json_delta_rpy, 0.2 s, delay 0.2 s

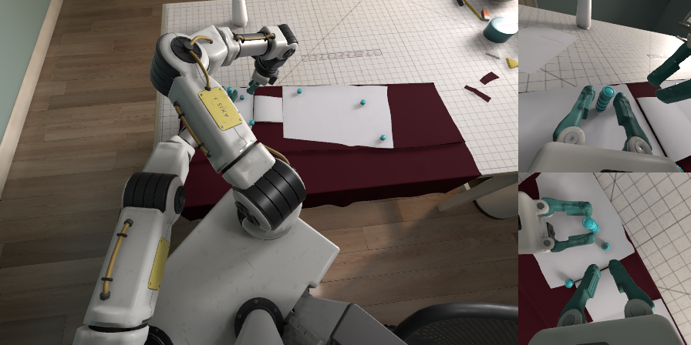R 360 -492 68, 38 19 -91, 42 -91 -2, 13. L 423 -444 39, 29 -91 -30, -95 -31 0, 27. Camera -20 -49 697, 26 -32 -91, -78 -62 0

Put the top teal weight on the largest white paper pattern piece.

{"right": {"position": {"x": 7.0, "y": 1.7, "z": -12.2}, "rotation": {"roll": 3.4, "pitch": -6.3, "yaw": 3.2}, "grip": 0.39}, "left": {"position": {"x": 0.1, "y": 0.1, "z": 0.0}}}
